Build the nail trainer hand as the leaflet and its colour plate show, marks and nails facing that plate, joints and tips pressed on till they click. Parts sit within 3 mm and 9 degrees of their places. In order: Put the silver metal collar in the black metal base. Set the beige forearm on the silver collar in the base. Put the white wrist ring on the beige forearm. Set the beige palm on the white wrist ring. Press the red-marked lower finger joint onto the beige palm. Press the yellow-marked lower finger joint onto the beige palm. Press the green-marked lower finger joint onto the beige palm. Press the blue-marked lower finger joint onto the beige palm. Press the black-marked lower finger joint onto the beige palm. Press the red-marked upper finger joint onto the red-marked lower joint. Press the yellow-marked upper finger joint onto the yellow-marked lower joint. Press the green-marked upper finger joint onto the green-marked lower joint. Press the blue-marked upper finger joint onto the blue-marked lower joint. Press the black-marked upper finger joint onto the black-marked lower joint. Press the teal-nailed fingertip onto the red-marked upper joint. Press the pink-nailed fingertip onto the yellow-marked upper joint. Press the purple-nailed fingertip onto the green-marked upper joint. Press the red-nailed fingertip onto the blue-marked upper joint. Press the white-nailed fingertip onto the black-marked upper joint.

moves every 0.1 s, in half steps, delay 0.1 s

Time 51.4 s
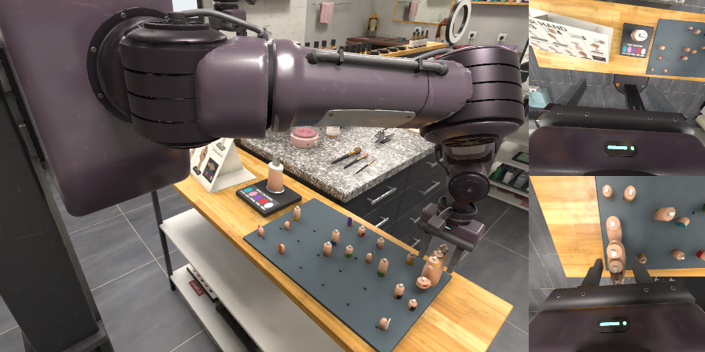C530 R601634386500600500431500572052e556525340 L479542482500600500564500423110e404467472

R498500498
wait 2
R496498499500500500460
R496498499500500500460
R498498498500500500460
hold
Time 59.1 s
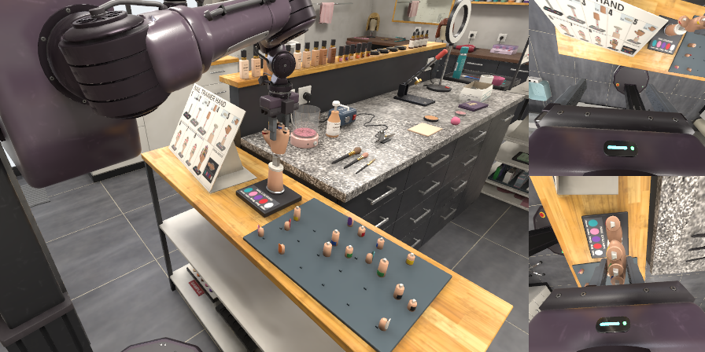C530 R514596478500600500579500562034e510506406 L442542501500600500570500429110e369467485

R495514495
R497516496
R499520496
R499522496
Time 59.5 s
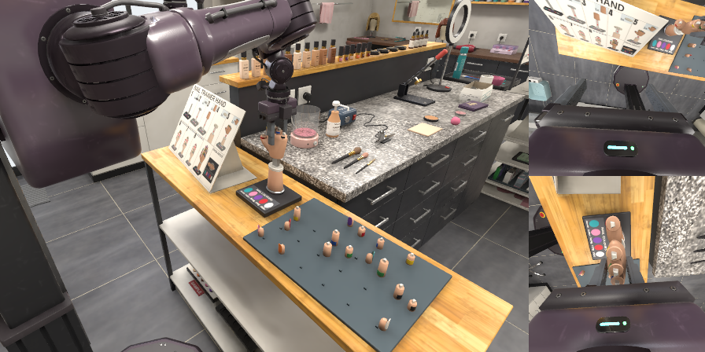C530 R513601478500600500579500562034e510509406 L442542501500600500570500429110e369467485

R499524496
R499526494
R499524494
R499518496
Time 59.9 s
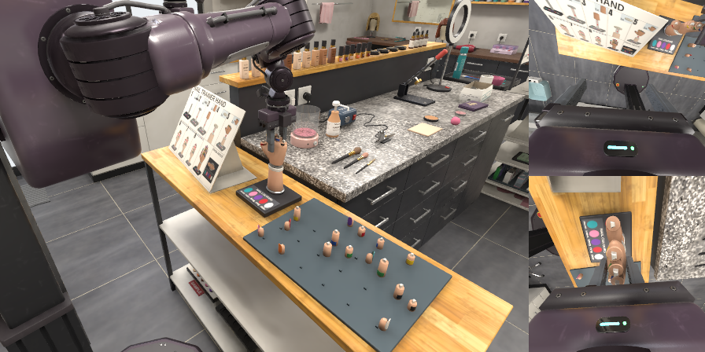C530 R513607478500600500579500562034e510512407 L442542501500600500570500429110e369467485

R499510496
hold
hold
hold
R499502494500502500516
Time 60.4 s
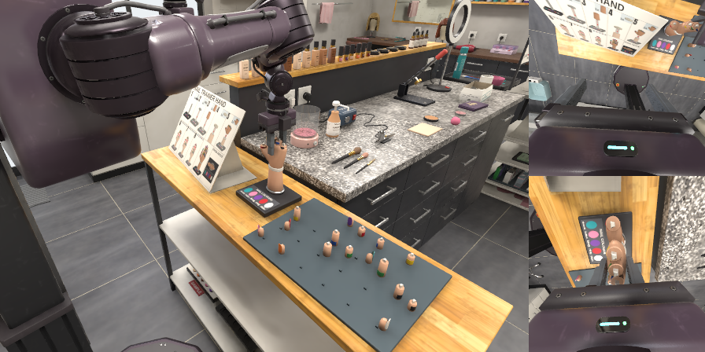C530 R513608478500600500579500562034e510513407 L442542501500600500570500429110e369467485

hold
hold
hold
hold
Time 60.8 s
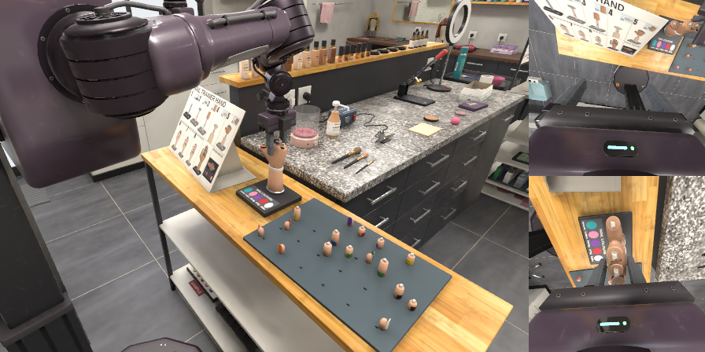C530 R513608478500600500579500561050e510513407 L442542501500600500570500429110e369467485

hold
R499492496
R501464496
R504436491500504500500
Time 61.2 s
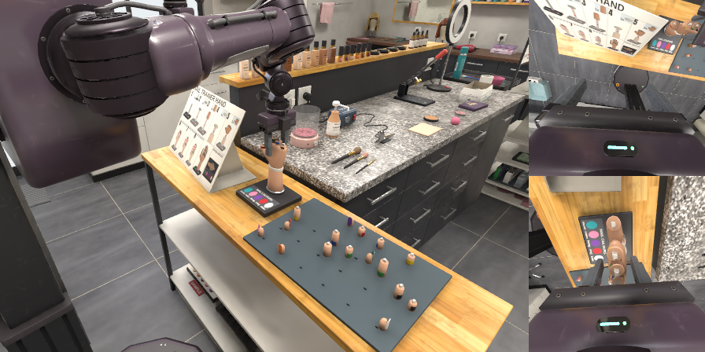C530 R513605478500600500579500561050e510511406 L442542501500600500570500429110e369467485

R513436465500524500500e522462471
R525458433500548500500e542464446
R538496410500568500500e556488427
R546530396500580502500e560516418
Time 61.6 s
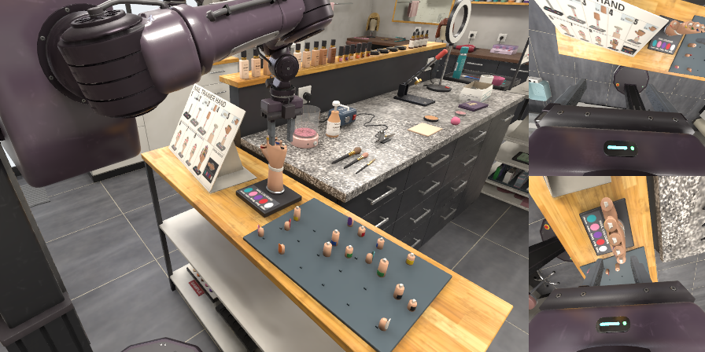C530 R518597466501600500595499532050e520505394 L442542501500600500570500429110e369467485

R547546392500582502500
R545546393500582500500
R543546393498584500500
R543544393498584500500
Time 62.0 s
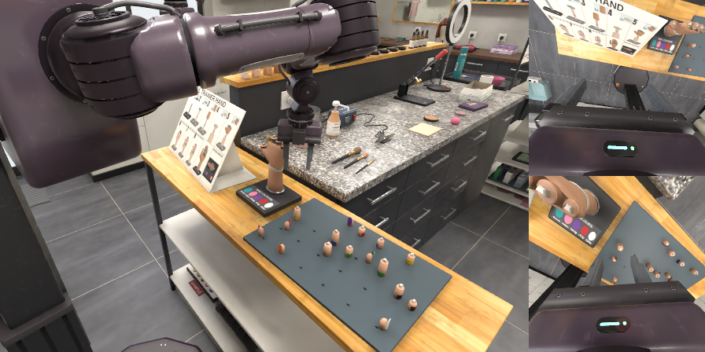C530 R529607442500600500595500469050e531512373 L443542501500600500570500429110e369467485

R543544395500584500500e522528408
R543546395500584500500e513524414
R543546395500582500500
R541544402500576500500
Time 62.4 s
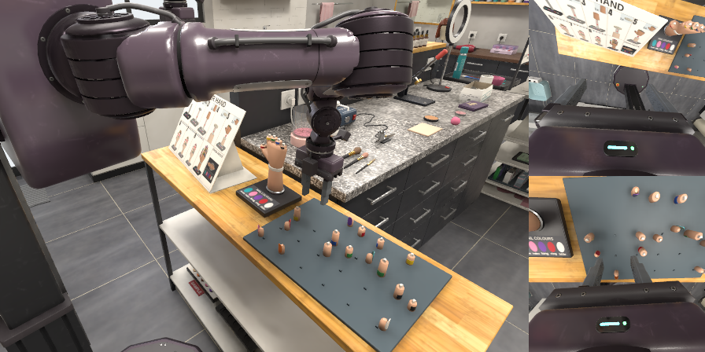C530 R539617419500600500558500419050e534518352 L443542501500600500570500429110e369467485

R532548420500560500500
R521550445500544500500
R510544471498524500500
R502532491500508498500
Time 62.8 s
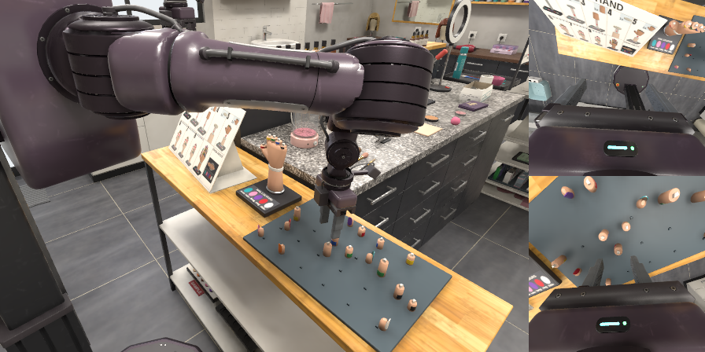C530 R544628406499600500526500404050e534524342 L443542501500600500570500429110e369467485

R498516500
R498504498500500500500
hold
hold
